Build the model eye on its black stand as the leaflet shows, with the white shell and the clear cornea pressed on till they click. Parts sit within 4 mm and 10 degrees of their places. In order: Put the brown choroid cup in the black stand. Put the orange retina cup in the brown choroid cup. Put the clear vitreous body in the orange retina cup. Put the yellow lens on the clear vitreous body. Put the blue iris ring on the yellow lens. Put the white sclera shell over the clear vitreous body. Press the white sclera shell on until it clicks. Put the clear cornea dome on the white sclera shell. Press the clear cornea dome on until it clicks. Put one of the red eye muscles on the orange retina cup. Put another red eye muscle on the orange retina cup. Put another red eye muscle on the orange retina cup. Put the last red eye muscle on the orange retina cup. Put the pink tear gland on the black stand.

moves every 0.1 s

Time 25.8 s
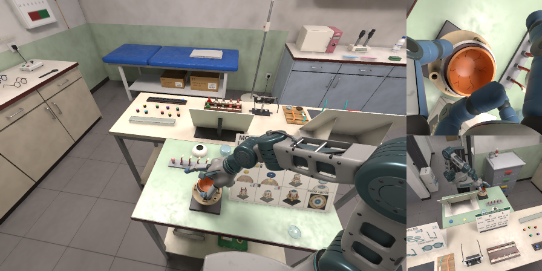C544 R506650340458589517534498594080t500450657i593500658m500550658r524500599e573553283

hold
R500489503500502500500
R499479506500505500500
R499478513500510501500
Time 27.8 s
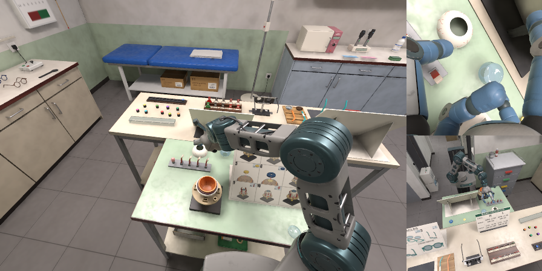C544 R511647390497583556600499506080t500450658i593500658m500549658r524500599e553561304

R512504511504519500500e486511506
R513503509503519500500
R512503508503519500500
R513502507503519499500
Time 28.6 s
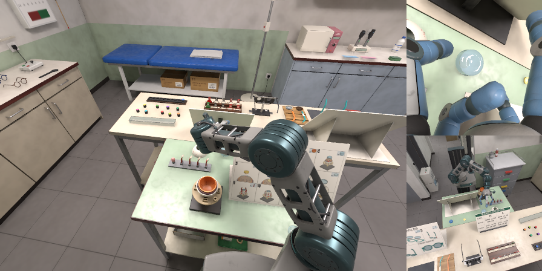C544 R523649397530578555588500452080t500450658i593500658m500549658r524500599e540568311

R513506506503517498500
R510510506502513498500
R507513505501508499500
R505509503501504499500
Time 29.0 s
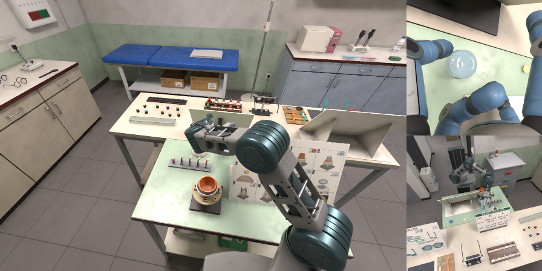C544 R527653399540576551579500438080t500450658i593500658m500549658r524500599e534573317

hold
hold
hold
R503511503
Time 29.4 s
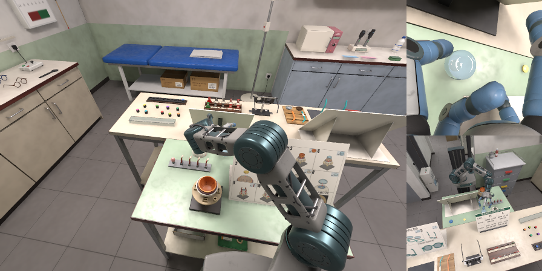C544 R527654399541575551578500437080t500450658i593500658m500549658r524500599e533574317

R505523507
R507531509
R506533508
R504527504
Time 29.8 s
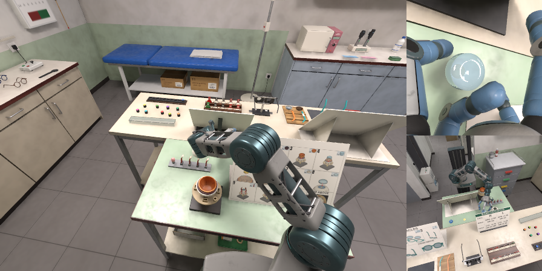C544 R530667403542575551578500437080t500450658i593500658m500549658r524500599e532579321

R502518501
R500509500
hold
R500500500
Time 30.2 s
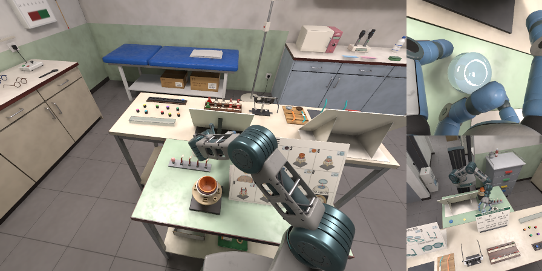C544 R530670403541575551578500437080t500450658i593500658m500549658r524500599e531582323

hold
hold
hold
Rt500512500m500493501
hold
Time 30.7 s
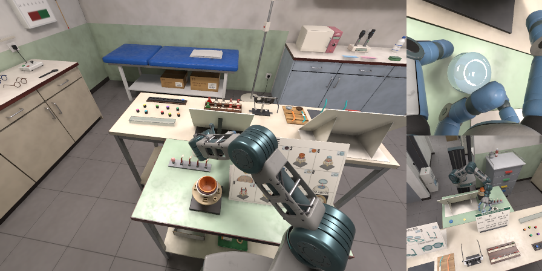C544 R530670403541575551578500437076t500453658i593500658m500548658r524500599e532582323

Rt500510500m500493500
Rm500492500
Rm500492499
Rm500492499
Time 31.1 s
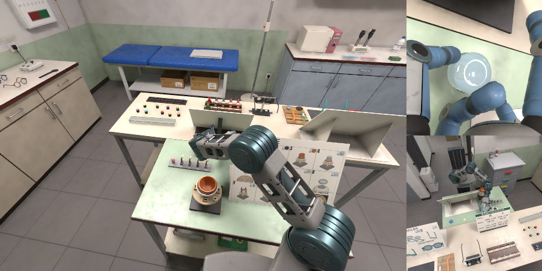C544 R530670403541575551578500437056t500463658i593500658m500538658r524500599e532582323

Rt500501499m500494499
Rm500493499
Rt500502499m500491498
Rt500503499m500491498
Rt500504500m500490497
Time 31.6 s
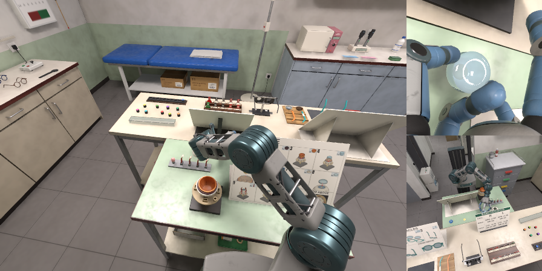C544 R530670403541575551578500437053t500462657i593500658m500534658r524500599e532582323

Rt500506500m500490497
R499498500
R498489499500499500500
R494478496500497500500
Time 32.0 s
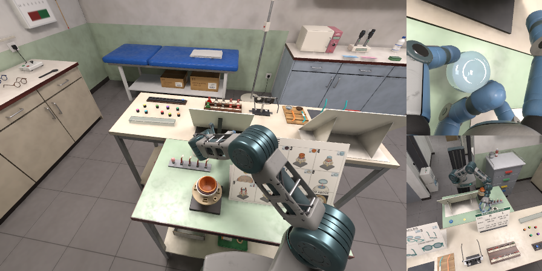C544 R530669402541575552578500438053t500462659i593500658m500534658r524500599e532581322

R484470489500491500500
R474468483501485499500
R469469479501482499500
R470471476500482500500
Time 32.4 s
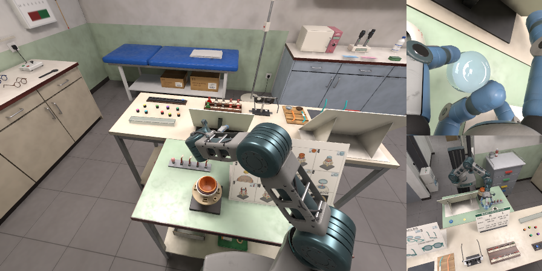C544 R520656397531574559589500454053t500462659i593500658m500534658r524500599e535572313

R473471472500482500500
R476470468499481500500
R481469463499481500500
R486470459498482500500
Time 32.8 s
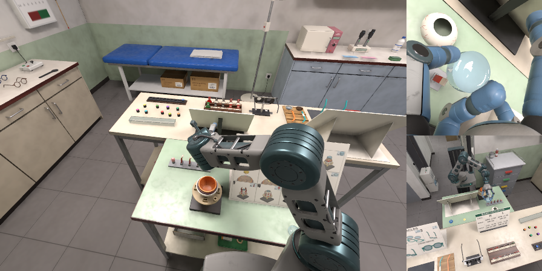C544 R509643383513575565598500480053t500462659i593500658m500534658r524500599e544562300

R491472455497482500500
R495475455497482500500
R500479456497481500500
R503483459498481500500
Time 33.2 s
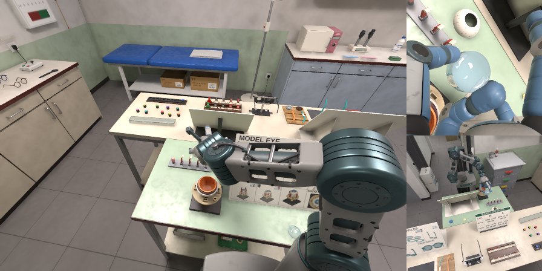C544 R506633365496576564600500507053t500462659i593500658m500534658r524500599e559554286

R505488463498482500500
R505492466499482500500
R506496468499481500500e540496484
R507498470500481500500e540499486
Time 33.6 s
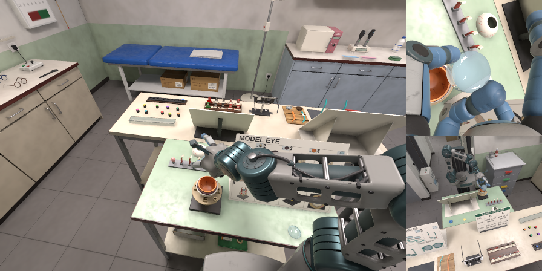C544 R507629351481577561595500531053t500462659i593500658m500534658r524500599e576551277

R508501473500481500500
R508502474500481500500
R507503475500482501500
R506506479500483501500e519503478
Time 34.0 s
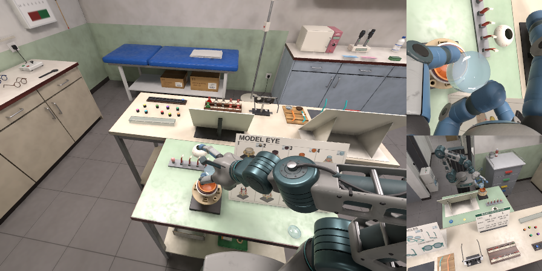C544 R510630338462576553581499558053t500462659i593500658m500534658r524500599e590551270

R503510487500488501500e505500483
R500512494500493500500e494498491
R498509498499496500500
R499504500
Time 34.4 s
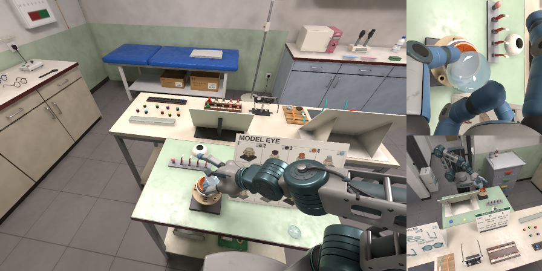C544 R510634334455576548573500568053t500462659i593500658m500534658r524500599e591551265

hold
hold
R496505505
R492512510500500501500e481497509
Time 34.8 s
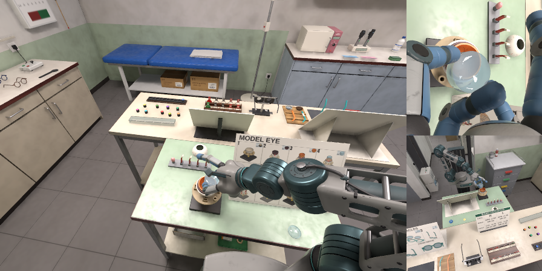C544 R510635335455576547573500569053t500462659i593500658m500534658r524500599e589551266

R489519513e475498514
R490523511500500501500
R494521507
R499517503500500501500
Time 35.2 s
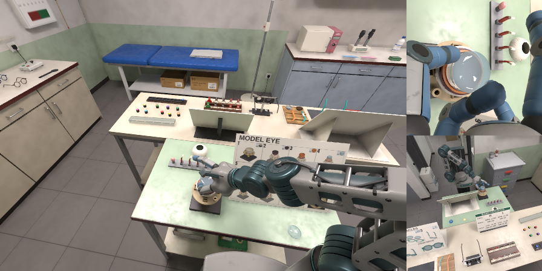C544 R506644339454575547573501569053t500462659i593500658m500534658r524500599e580550272

R501512499
R500509500
hold
R500501500
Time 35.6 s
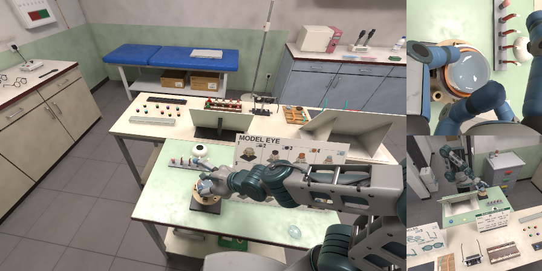C544 R506648340454575547572502569053t500462659i593500658m500534658r524500599e577551274

hold
hold
Rt500492500i508500496m500506500
Rt500489500i511500495
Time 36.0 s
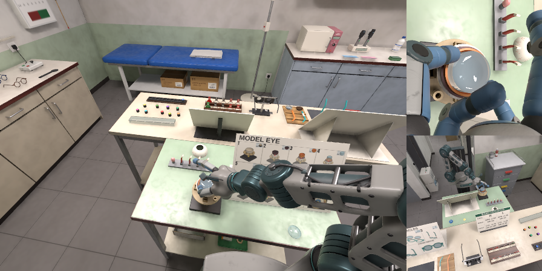C544 R506648340454575547572502569055t500460659i595500657m500534658r524500599e577551274

Rt500490499i511500494m500505499
Rt500497499i511500494m500506500
Rt500503500i510500494m500505500
Rt500505500i510500493
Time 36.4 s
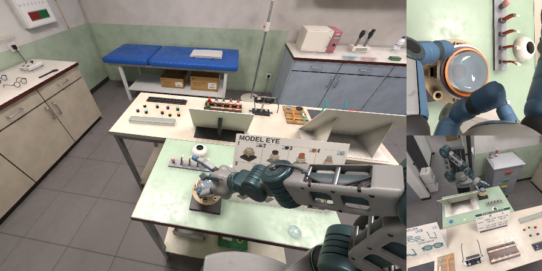C544 R506648340453575547572502569070t500453658i609500650m500541658r524500599e577551274

Ri510500493
Ri509500493
Ri509500493
Ri507500494
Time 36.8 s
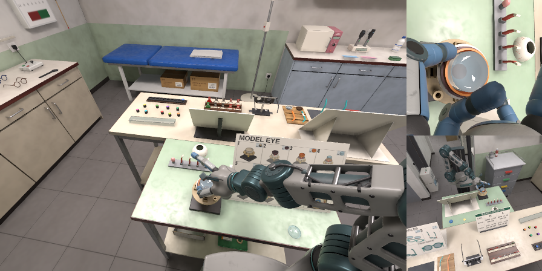C544 R506648340454575547572502569068t500456658i620500641m500543658r524500599e577551274

Ri505500495
Ri503500497
R500498500500501500500i502500498
R500488503500502499500
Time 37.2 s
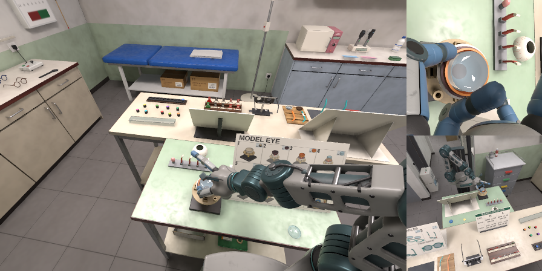C544 R506647339454575547573502568068t500456658i625500637m500543658r524500599e578551274

R499477508499503498500i501500499
R497471520498508496500
R495471534497513493500
R495474541497516491500
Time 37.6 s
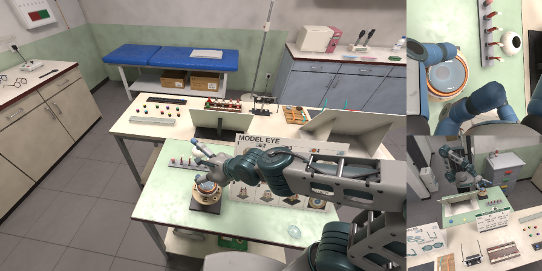C544 R505637348463579550580499560068t500456658i626500636m500543658r524500599e577551276

R497477543497518491500
R501479542496518491500
R504481542496518491500
R508483543496518492500
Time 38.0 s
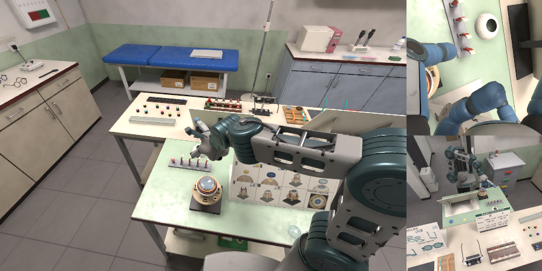C544 R506628365487585551592491539068t500456658i626500636m500543658r524500599e565552287

R513484543496518492500
R519485543496519492500
R524487542496519493500
R529490540496518493500
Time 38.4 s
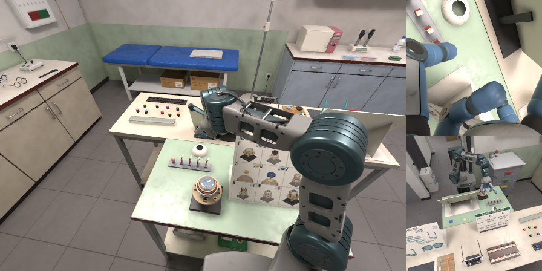C544 R514621383508589545598484514068t500456658i626500636m500543658r524500599e552555301

R535492538496518493500
R541496533495518493500
R546501528494518493500
R551507520493517493500
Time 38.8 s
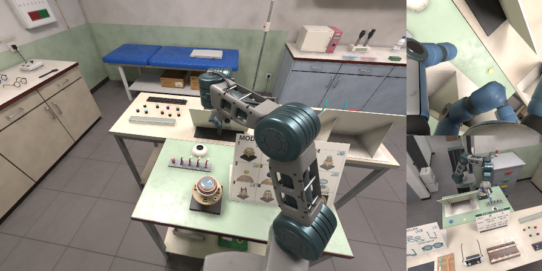C544 R531619396526591533597476491068t500456658i626500636m500543658r524500599e541560316

R554512511492516493500
R555518502492514494500
R553524495492513495500
R550529490492511495500
